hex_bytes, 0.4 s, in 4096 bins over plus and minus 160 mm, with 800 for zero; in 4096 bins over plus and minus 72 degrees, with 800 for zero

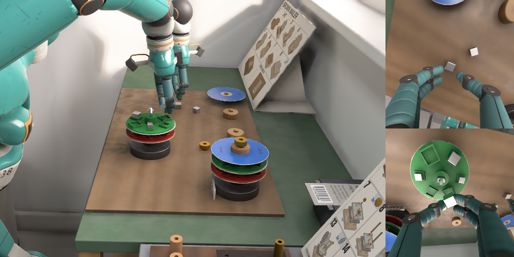R -37 442 1067, 13 98 13, -21 -10 97, 13, tips 0 -15 145, 12 17 147, -12 14 145. L -23 506 1319, 0 100 0, 44 0 -90, 24, tips 0 21 146, 12 -20 146, -12 -20 146. Base. Camera 567, 2 43 90, 100 -5 0

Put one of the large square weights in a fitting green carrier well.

827807855801801808FFF800800800800800800800800800800800800800800800CFA800800800800800800800800800800800800
